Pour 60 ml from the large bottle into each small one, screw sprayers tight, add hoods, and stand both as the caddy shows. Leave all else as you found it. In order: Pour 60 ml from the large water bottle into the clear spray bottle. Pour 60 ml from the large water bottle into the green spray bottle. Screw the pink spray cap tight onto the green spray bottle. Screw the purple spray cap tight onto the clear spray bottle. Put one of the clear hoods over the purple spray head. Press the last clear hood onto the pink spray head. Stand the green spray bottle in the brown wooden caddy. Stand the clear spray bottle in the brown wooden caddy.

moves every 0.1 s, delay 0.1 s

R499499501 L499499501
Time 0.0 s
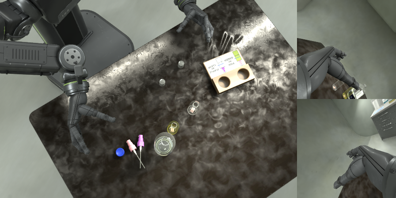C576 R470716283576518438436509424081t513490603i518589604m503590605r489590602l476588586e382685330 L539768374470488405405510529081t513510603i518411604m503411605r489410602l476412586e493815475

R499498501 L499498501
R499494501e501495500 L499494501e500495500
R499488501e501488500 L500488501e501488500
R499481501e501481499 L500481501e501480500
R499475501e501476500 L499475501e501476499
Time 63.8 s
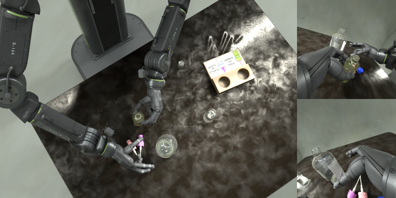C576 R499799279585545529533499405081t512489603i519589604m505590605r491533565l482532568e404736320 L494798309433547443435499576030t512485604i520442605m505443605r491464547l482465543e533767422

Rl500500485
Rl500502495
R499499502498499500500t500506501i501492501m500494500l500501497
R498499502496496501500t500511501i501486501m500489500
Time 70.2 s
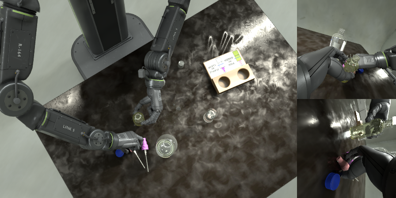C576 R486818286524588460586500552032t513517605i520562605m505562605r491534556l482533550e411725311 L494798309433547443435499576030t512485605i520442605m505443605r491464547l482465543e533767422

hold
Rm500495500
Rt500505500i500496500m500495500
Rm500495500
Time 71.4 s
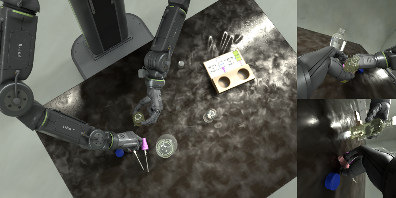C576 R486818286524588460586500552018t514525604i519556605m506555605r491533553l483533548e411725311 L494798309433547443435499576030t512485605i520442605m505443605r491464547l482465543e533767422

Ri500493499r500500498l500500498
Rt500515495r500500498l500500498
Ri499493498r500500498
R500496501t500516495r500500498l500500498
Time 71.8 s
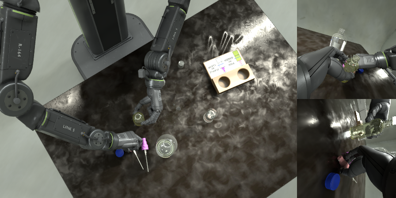C576 R486818286524588460586500552018t513525604i520555605m505555605r492533550l482533546e411725311 L494798309433547443435499576030t512485605i520442605m505443605r491464547l482465543e533767422

R500491501
R500484501
R499477502502501500500t501516495r500501499l500501499
R498472502506503500500
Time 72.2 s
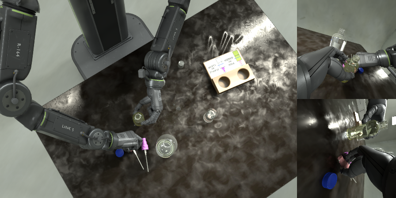C576 R486813286524589461586499551018t513525604i519555605m505555605r492534549l482534544e410721310 L494798309433547443435499576030t512485605i520442605m505443605r491464547l482465543e533767422

R497469502511505499500
R495467502515508499500
R494467502519509499500r500501499l500501499
R493466503521510499500
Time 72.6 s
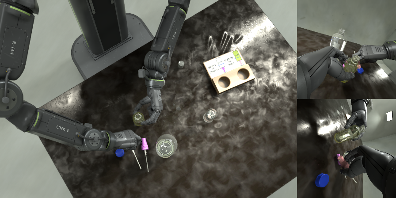C576 R485804287523593472589491544018t513525604i519555605m505555605r492534548l482535543e407712308 L494798309433547443435499576030t512485605i520442605m505443605r491464547l482465543e533767422

R493466503522511498500
R493466502522511498500
R494467503522511498500r500501499
R495468503522511499500
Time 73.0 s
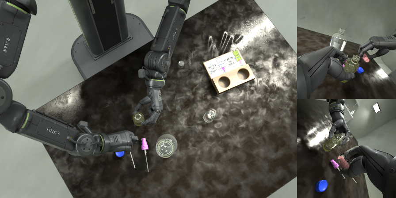C576 R482793288523597494594480529018t513525604i519555605m505555605r492535547l481535543e403705308 L494798309433547443435499576030t512485605i520442605m505443605r491464547l482465543e533767422

R496469504522511499500
R498470504522511499500
R500472505522511498500
R502473506522510498500 Lt502479495m500510497
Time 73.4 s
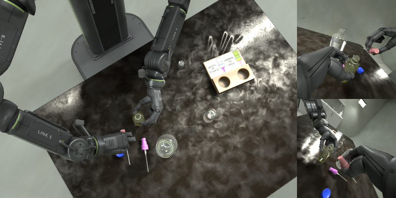C576 R481782290526595518596473508018t513525604i519555605m505555605r492536547l481535543e401700308 L494798309433547443435499576030t512485605i520442605m505443605r491464547l482465543e533767422

R504475507522510498500e494500502
R506476507522511498500e495499502
R507477507522511498500e497500501
R508478508522511498500e499498500
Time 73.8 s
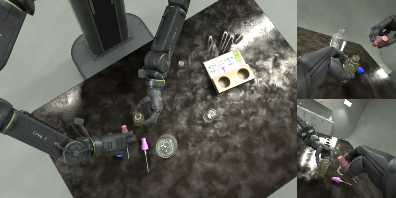C576 R483774292531588535595471491018t513525604i519555605m505555605r492536547l481535543e399698308 L494798309433547443435499576030t512485605i520442605m505443606r491464547l482465543e533767422

R508478508522511498500
R508478508522511498500
R507477508522511498500
R507478509522511498500
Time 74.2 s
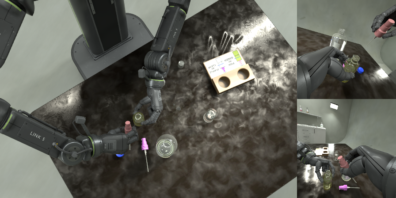C576 R486767295538576552592473472018t513525604i519555605m505555605r492536547l481535543e398697309 L494798309433547443435499576030t512485605i520442605m505443606r491464547l482465543e533768422

R507479509522511499500
R507480509521511499500
R507482510521510498500
R507487513522511498500
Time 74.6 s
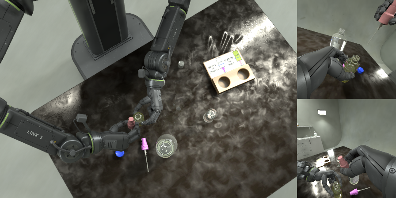C576 R489760298547561564587481455018t513525604i519555605m505555605r492536547l481535543e396697310 L494798309433547443435499576030t512485605i520442605m505443606r491464547l482465543e533768422

R506494516522511498500
R506500519522511498500
R506507522521510498500
R505509522518509499500
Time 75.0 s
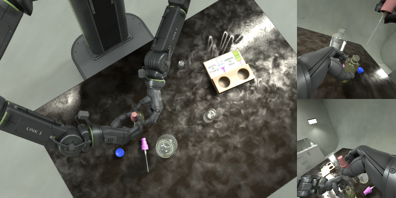C576 R491759303556542571580492441018t513525604i519555605m505555605r492536547l481535543e394700311 L494798309433547443435499576030t512485605i520442605m505443606r491464547l482465543e533768422

R504509518514507499500
R502506513510505499500
hold
hold
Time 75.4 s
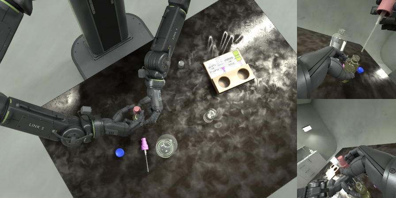C576 R492761308562532572576500435018t513525604i519555605m505555605r492536547l481535543e393704312 L494798309433547443435499576030t512485605i520442605m505443606r491464547l482465543e533768422

Rt500515495
hold
hold
R502501502498500501500
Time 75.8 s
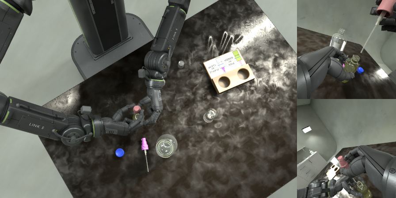C576 R492761308562531572576500435018t513525604i519555605m505555605r492536547l481535543e393704312 L494798309433547443435499576030t512485605i520442605m505443606r491464547l482465543e533768422

R503503502497500503500
R505505503495500505500
R506506504493500506500
R506508504493500506500
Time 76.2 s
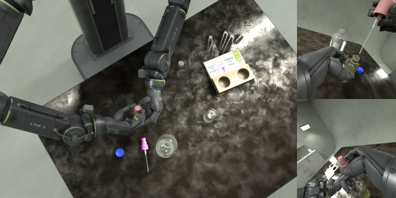C576 R493763309560537571576501435018t513525604i519555605m505555605r492536547l481535543e393703311 L494798309433547443435499576030t512485605i520442605m505443606r491464547l482465543e533768422

R505509504494500505500
R504510503496500504500
R502511502
R500514501
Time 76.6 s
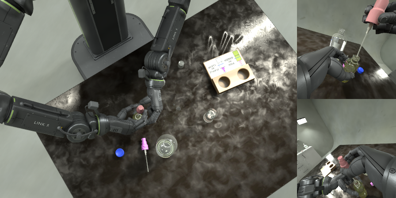C576 R495767309558544568576501435018t513525604i519555605m505555605r492536547l481535543e395704311 L494798309433547443435499576030t512485605i520442605m505443606r491464547l482465543e533768422

R498518500
R497521500
R496524500499500500500
R496525501498500500500
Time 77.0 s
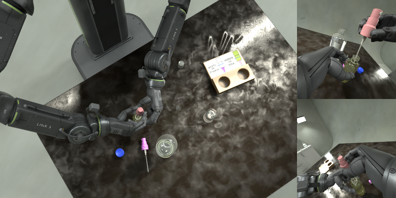C576 R494773309558544568576501435018t513525604i519555605m505555605r492536547l481535543e396708311 L494798309433547443435499576030t512485605i520442605m505443606r491464547l482465543e533768422

R497524502496500501500
R498522503493501501500 Li499511497m499511496
R498519503491501502500
R499514504491500501500
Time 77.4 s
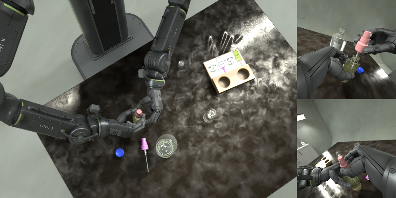C576 R493781309558549565576498435018t513525604i519555605m505555605r492536547l481535543e397713312 L494798309433547443435499576030t512485605i520442605m505443606r491464547l482465543e533768422

R499510503493500501500
R499506503495500501500
hold
hold
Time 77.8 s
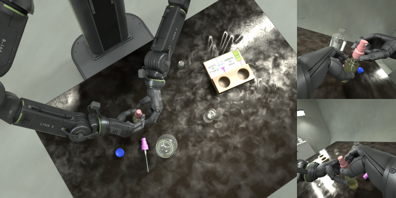C576 R492784309557554562576494435018t513525604i519555605m505555605r492536547l481535543e396715312 L494798309433547443435499576030t512485605i520442605m505443606r491464547l482465543e533768422

R500499501500500500500
hold
hold
hold
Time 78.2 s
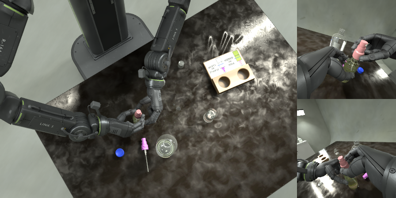C576 R492784309557554562576494435018t513525604i519555605m505555605r492536547l481535543e396715312 L494798309433547443435499576030t512485605i520442605m505443606r491464547l482465543e533768422

R500499502496500497500
R499499503493499495500
R499500503
R499502503
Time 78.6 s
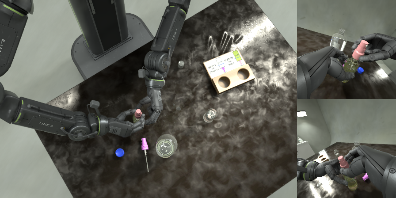C576 R492784309559555559576487436018t513525604i519555605m505555605r492536547l481535543e395716314 L494798309433547443435499576030t512485605i520442605m505443606r491464547l482465543e533768422

R500502502499500499500
R501502501
R500501499
R500500498
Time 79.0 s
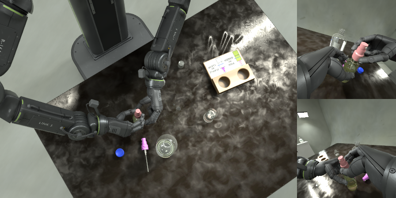C576 R492785309560554559576487436018t513525604i519555605m505555605r492536547l481535543e395717314 L494798309433547443435499576030t512485605i520442605m505443606r491464547l482465543e533768422

R499500498
R500500498
R500500499
R500501499
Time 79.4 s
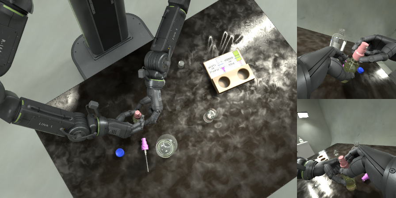C576 R492785308560554559576487436018t513524604i519555605m505555605r492536547l481535543e396717314 L494798309433547443435499576030t512485605i520442605m504443606r491464547l482465543e533768422

R500501500503500500500
R500502500507500499500
R500503501510500499500
R500504501512500498500
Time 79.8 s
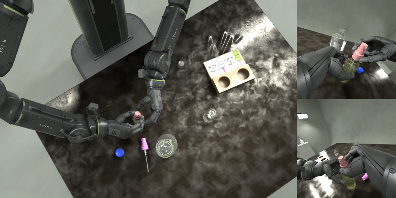C576 R492786308560550562576490435018t513524604i519555605m505555605r492536547l481535543e397718313 L494798309433547443435499576030t512485605i520442605m504443606r491464547l482465543e533768422

R501502502509500499500
R500501502
hold
hold
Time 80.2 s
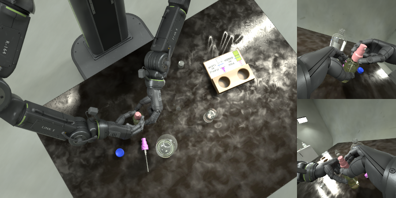C576 R492787308560544566576495435018t513524604i519555605m505555605r492536547l481535543e399718313 L494798309433547443435499576030t512485605i520442605m505443606r491464547l482465543e533768422

R501500501
R501502501
R501503501
R500503502 Le504497497
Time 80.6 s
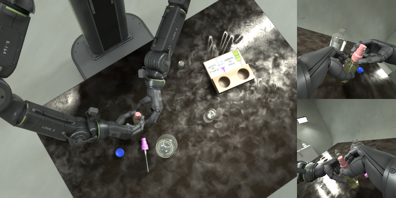C576 R492787308560544566576495435018t513524604i519555605m505555605r492536547l481535543e399719313 L494798309433547443435499576030t512485605i520442605m504443606r491464547l482465543e533768422

Le512494494
Le521490489
Le527488485
L501498501e530486482
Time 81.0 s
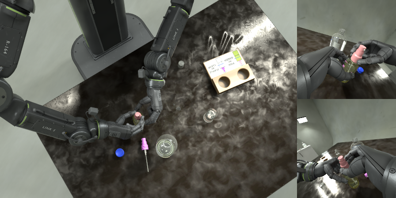C576 R492788308560544566576494435018t513524604i519555605m505555605r492536547l481535543e399719313 L494798309433547443435499576030t511485605i520442605m504443606r491464547l482465543e538765420

Le529485481
R500500501500502500500 L501498502500496500500e515492489
R499500502500504500500 L500498503500491500500e498500498
R499500502500507500500 L498499504500486500500
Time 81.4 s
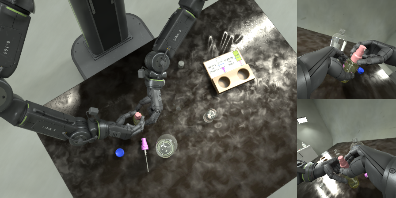C576 R492788308562544565575494434018t513524604i519555605m505555605r492536547l481535543e399719313 L495798309435547440432499573030t511485605i520442605m504443606r491464547l482465543e544762416

R499500503500509500500 L497498504499483500500
R499500503500509500500 L497498504499481500500
R499500502500509500500 L498498504499480500500e467511506
R500501502500510500500 L498499504500479500500
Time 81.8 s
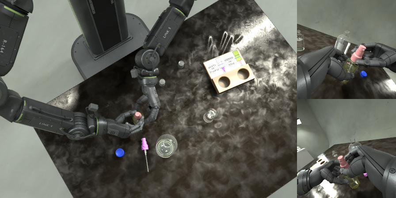C576 R492788308568544559568494427018t513524604i519555605m505555605r492536547l481535543e395721316 L494798310449547428419500558030t511485605i520442605m504443606r491464547l482465543e534766419

R500501502500510500500 L498499503500479500500
R500501503500509501500 L497499503500481500500
R499500502500508501500 L497499503500483500500
L498498503500488500500
